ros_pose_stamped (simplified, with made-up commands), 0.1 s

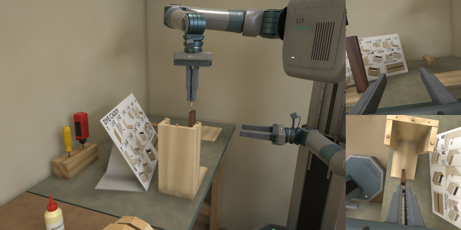R 509 -183 312, 1 1 -100, 67 -74 0, 6. L 235 -185 136, 67 -74 -1, -74 -67 0, 76. Base. Camera 1007 618 538, -44 -85 -30, -89 46 0
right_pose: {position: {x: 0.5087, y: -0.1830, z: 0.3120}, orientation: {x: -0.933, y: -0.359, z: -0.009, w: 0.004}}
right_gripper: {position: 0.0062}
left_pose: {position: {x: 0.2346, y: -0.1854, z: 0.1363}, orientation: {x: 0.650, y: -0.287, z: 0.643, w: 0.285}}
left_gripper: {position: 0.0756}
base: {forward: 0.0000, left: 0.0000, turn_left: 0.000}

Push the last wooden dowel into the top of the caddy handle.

right_pose: {position: {x: 0.5086, y: -0.1834, z: 0.2940}, orientation: {x: -0.933, y: -0.359, z: -0.013, w: 0.004}}
right_gripper: {position: 0.0000}
base: {forward: -0.0001, left: 0.0000, turn_left: 0.000}
